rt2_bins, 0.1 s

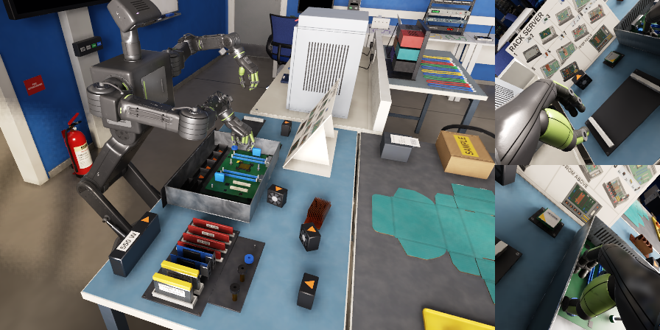R 425 101 41, 0 0 -100, 100 0 0, 42, tips 21 17 125, 23 74 125, 6 74 125, -10 40 66, -22 39 60. L 349 405 192, 0 -1 -100, -96 26 0, 23, tips 15 -28 124, 24 -66 126, 6 -66 125, -10 -40 66, -21 -40 59. Base. Camera 787 -1041 745, -23 80 -56, 95 30 3

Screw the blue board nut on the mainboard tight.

0 129 123 129 128 128 128 163 127 129 128 128 128 128 128 128 128 128 128 128 128 128 128 128 128 128 128 128 128 193 128 128 128 128 128 128 128 128 128 128 128 128 128 128 128 128 128 128
